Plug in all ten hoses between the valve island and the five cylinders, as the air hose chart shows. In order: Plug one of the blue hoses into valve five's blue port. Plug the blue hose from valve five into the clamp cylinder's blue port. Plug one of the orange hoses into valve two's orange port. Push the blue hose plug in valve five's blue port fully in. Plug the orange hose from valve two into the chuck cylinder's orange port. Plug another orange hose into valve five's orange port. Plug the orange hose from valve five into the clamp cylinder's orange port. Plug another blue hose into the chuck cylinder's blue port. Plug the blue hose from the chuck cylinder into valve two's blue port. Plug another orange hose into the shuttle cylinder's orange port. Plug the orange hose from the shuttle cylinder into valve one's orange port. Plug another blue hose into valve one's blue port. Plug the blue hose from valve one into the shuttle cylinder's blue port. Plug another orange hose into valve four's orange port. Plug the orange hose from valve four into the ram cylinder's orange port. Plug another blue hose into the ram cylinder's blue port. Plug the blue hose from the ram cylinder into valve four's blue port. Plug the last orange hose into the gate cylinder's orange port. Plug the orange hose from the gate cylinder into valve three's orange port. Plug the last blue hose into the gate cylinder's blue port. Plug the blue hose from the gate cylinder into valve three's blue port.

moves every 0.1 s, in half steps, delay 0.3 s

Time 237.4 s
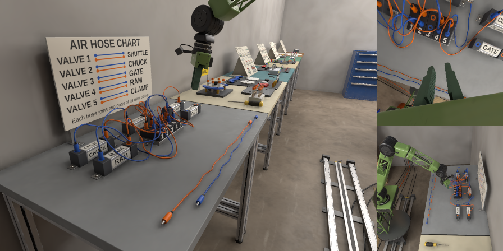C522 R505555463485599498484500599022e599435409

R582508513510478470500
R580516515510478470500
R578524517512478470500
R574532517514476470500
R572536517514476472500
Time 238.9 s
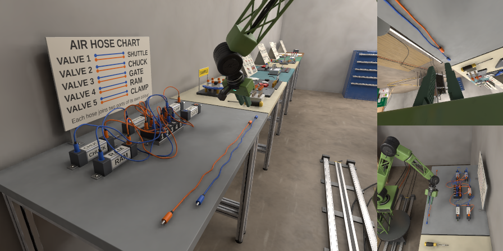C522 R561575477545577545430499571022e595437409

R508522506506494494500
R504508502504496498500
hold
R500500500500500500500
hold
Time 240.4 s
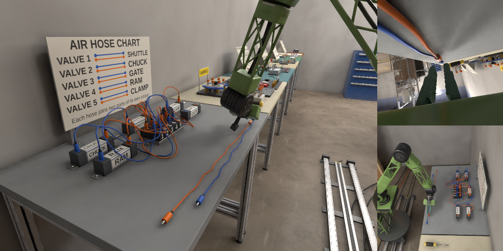C522 R570592490544551574414501551017e577453422

R490502506
R488500508
R488500508
R490504504
R496506502
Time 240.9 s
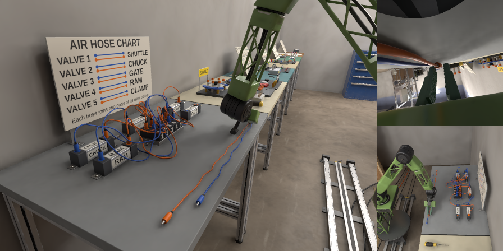C522 R569595491544550575414501550017e574455423

R500506500
R500504500
R500502500
R500502500500500500483
hold
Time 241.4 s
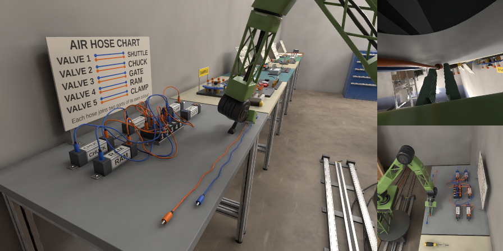C522 R567596492544550575414501550017e573456424

hold
hold
hold
hold
hold
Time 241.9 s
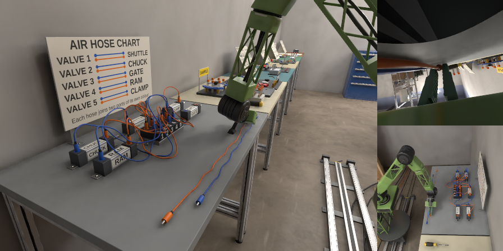C522 R567597492544550575414501550012e573456424

hold
R500484500500506500500
R500468500500512502500
R502458498498522502500
R502456500496532504500
R500454502494538504500
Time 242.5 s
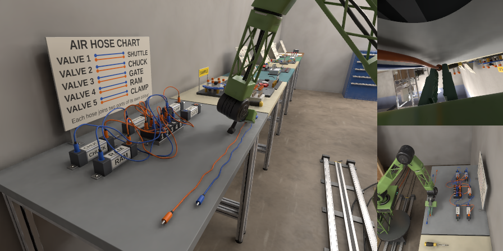C522 R567593492546551573416500554011e575454423

R500452502494538504500
R496454502494538506500
R494452504494538508500
R494452506494538508500
R492452508494536510500
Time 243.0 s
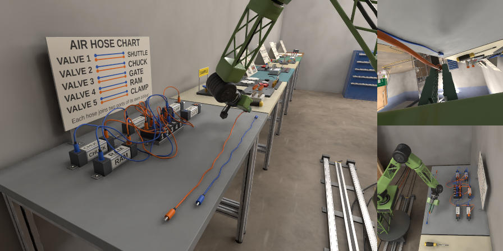C522 R567582492563555555434500575011e580451422

R488452510494536512500
R486454512496536512500
R484456516496536512500
R480456516496536514500
R476456520496534516500
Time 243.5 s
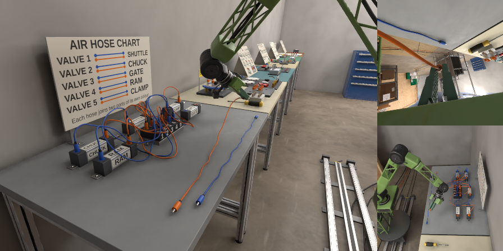C522 R565569494571564528464500593011e585449425

R472458522498534516500
R470462524500534518500
R466464524500532520500
R462468525500532522500
R458472529502530522500
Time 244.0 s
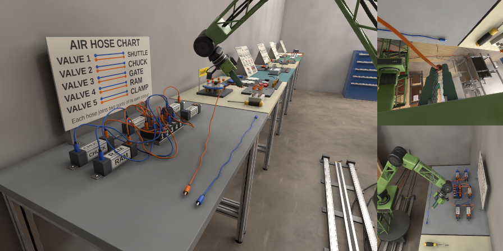C522 R558558499566575503495500600011e590449432

R456476531504530522500
R452480531506530524500
R448488531508528526500
R446496531510526526500
R446502531512526528500
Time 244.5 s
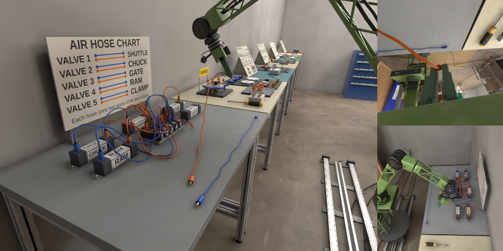C522 R546549507547588487526500596011e592452439

R444508531512526528500
R444516529514524528500
R442524527516522528500
R446528523518520528500
R450532521520520528500
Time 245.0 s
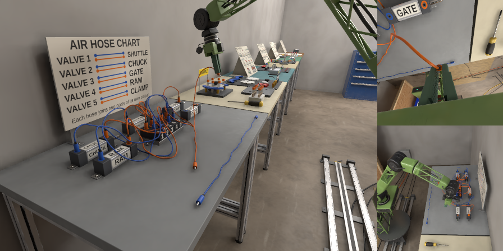C522 R532549515524596487547500588011e593453443

R454538519522518530500
R458544517524516530500
R462548513524516528500
R466550512526514528500
R472550510526512528500
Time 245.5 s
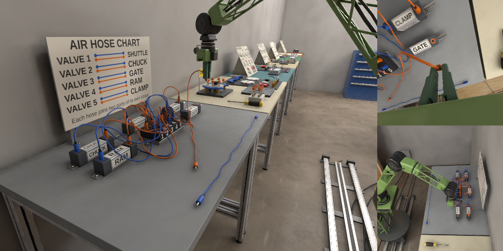C522 R518559521495600504563500578011e595452441

R476550508528512526500
R478554508528510526500
R482552506528508524500
R488552506518506518500
R490550502508502508500
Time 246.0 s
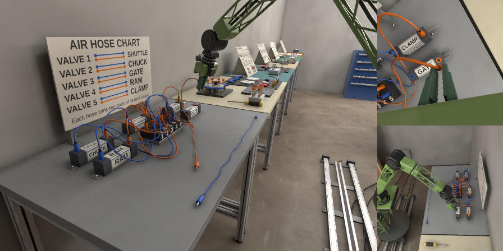C522 R510573524473592528572500570011e595450438

R494536502504500502500
R498518500
hold
hold
hold
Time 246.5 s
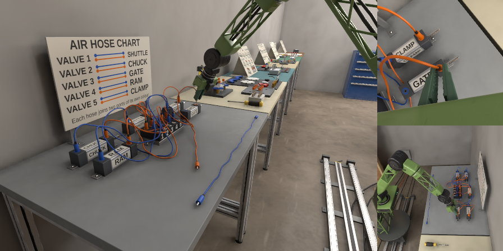C522 R508582526466587537574500568011e591453440

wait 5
R498506498
R498510498
R498514498
R500514498
R498518500
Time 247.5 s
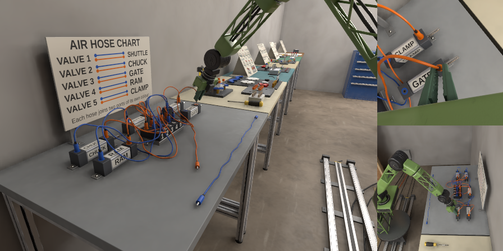C522 R508583525466587537574500568011e591453440

R500522500
R500524500
R500526500
hold
hold
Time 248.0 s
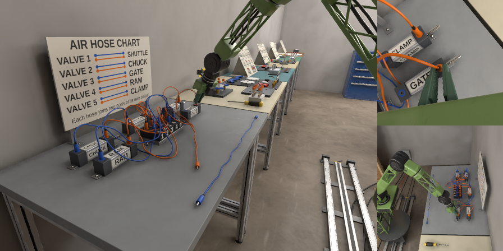C522 R507586525466586537574500568011e590454441

R500506500
R500500500
R500498500
hold
hold
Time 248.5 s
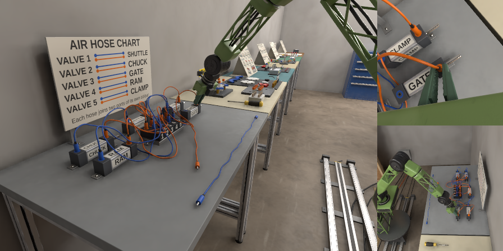C522 R507588525466586538574500568011e589455442

R500498500500500500510
R500498500500500500508
hold
hold
R502496496
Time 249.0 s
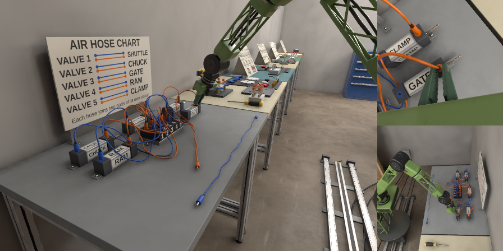C522 R507588525466587537574500568012e589455442

R506486492
R510464486
R516440478
R520422466496502496500
R523414452488506490500
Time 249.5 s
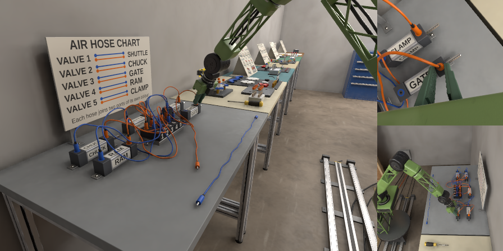C522 R508586524467587537574500568019e590454441

R521416438480512484503
R519420426476514482500
R515430414474514480500
R509438404472516480500
R503452396470516480500
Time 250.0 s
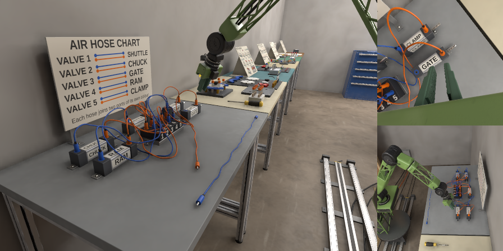C522 R514564512475592530577500563022e600441426

R498462392470516480500
R494474386468516482500
R492484382468516482500
R490496382468514482500
R486504380468514484500
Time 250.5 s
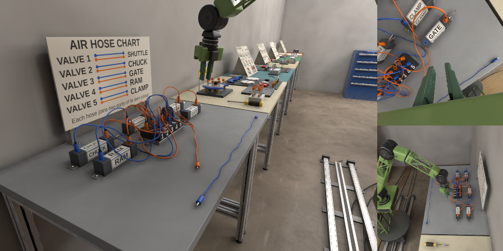C522 R515550486495600508586500552022e600437415

R484514380466516486500
R484522382466516486500
R484532386466516488500
R484538388466516488500
R486544392464516489500
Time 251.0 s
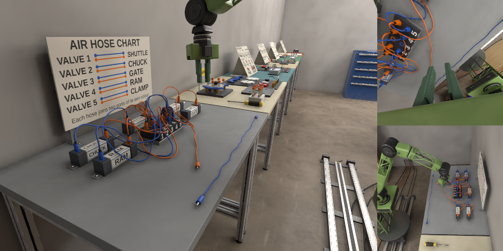C522 R512550454508598480592500539022e594438410

R483554396464516490500
R487560402466516492500
R489568406466516492500
R493576416466516494500
R493582426466516494500
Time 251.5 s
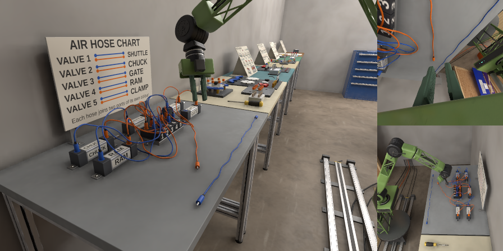C522 R509560428513588454596500527022e586442410

R497578442470514496500
R499568460476512498500
R500548476482508498500
R500528488490504498500
R500514494496502500500
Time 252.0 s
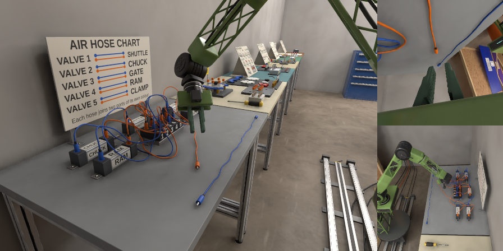C522 R507581407509569428599500513022e570454415

hold
hold
hold
hold
R498506482492506500500
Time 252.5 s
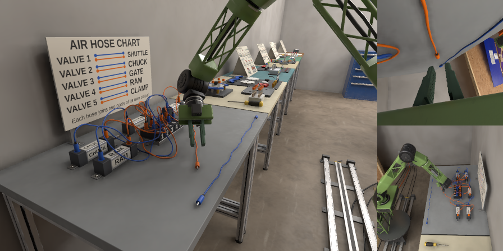C522 R507586404507564423600500510022e568457417

R497514464484510498500
R497522458480514498500
R497526460480514500500
R498528470484510500500
R498528480490506500500
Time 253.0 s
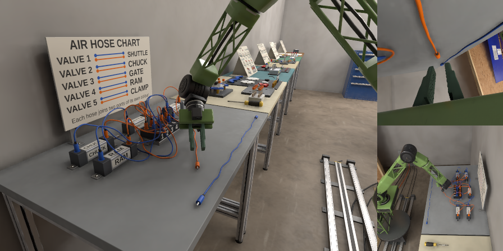C522 R506589398503557418600500503022e565460418

R500522490
R500518498
R498510500
R500506500
R500502500
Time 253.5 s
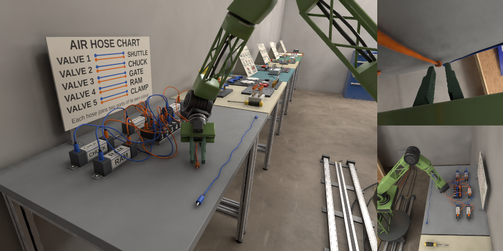C522 R506595393498550413600500498022e561464420

R500500502500500500478
hold
R500500500
hold
hold
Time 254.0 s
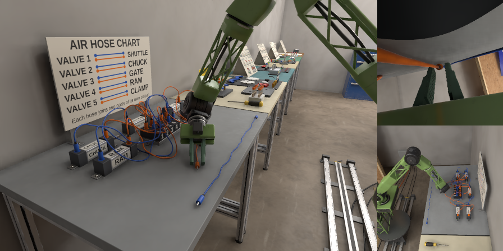C522 R506596393498550413600500498014e560465421

hold
hold
hold
R500482500504496500500
R500464502510492500500
R502446504520486500500
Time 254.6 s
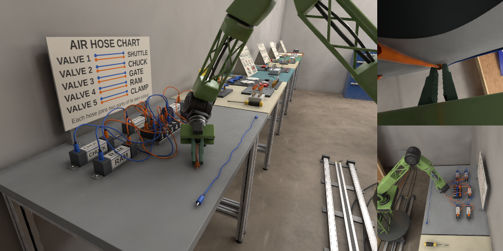C522 R506596393498550413600500498011e560465420

R502440510528482500500
R502434514534478502500
R500434518534476504500
R500436524532476506500
R502438530532478506500
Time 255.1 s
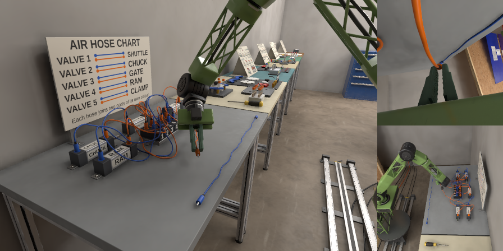C522 R506582395509566425599500512011e569453410

R501440536532478508500
R499446544532476508500
R499452552532476510500
R497460558532478512500
R497470564530478514500
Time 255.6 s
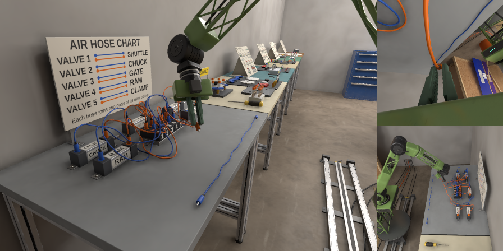C522 R506568403516583447595501530011e579444401

R495480570530478514500
R491492572530478514500
R487500572530476516500
R479510572528476518500
R475518570528478520500
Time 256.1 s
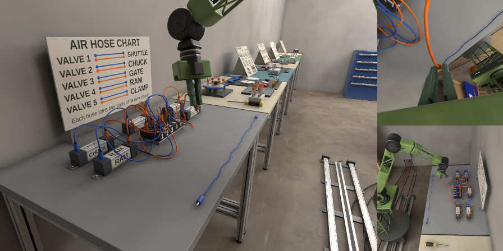C522 R505559420513596475587501549011e587438397

R467524566526478520500
R463528561526478522500
R459532557526478524500
R455532551524476524500
R449532545522476524500
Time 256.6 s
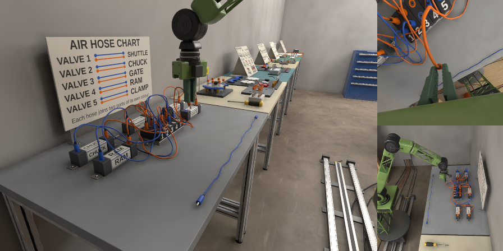C522 R498563439497600503573500568011e589437398

R447534541522478526500
R445534537522478528500
R442536535520478528500
R436540535516480526500
R434540533512484522500
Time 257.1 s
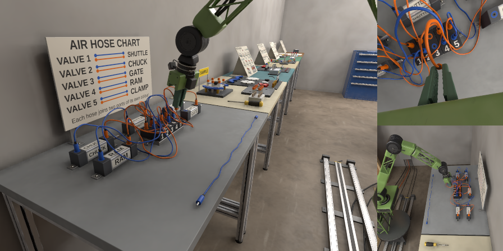C522 R486570450475595518559500581011e586439400

R440542527506490514500
R452534521
R470522514
R486512508
hold
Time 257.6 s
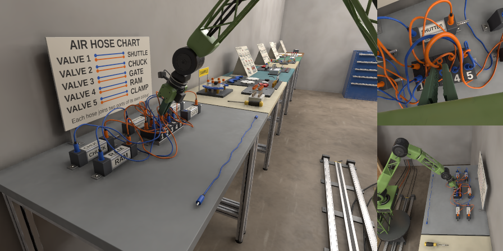C522 R469580459456587523547500588011e575448407

hold
R500502500
hold
hold
hold
hold
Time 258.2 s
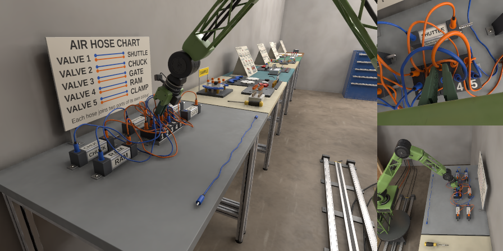C522 R467582460456587523547501588011e573450408

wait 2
R500504498
R500510498
R500514498
R500514500
R500518500
R498524500
R498526500
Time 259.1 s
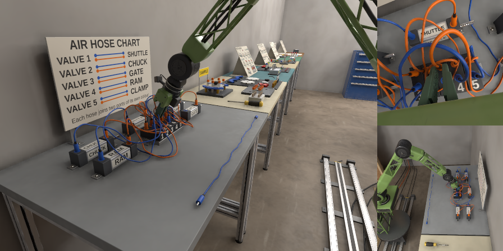C522 R467584459456587523547501588011e572451409

R498526500500500498500
hold
hold
R500508500
R500500500
